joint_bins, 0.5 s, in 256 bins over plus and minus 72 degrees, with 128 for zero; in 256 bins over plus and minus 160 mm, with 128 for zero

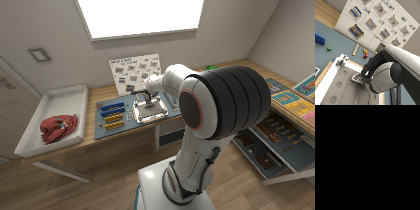R joints 1 0 126 -21 20 16, 587 -5 72, 0 0 -100, 99 -15 -1, 7, tips 20 55 176, 35 82 180, 9 84 176, -15 61 79, -31 59 72. Torso joints 403. Base. Camera 16 130 669, 64 -23 -74, -34 -94 0

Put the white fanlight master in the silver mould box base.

127 128 130 125 126 133 0 128 128 128 128 128 128 128 128 128 128 128 128 128 128 128 128 128 128 128
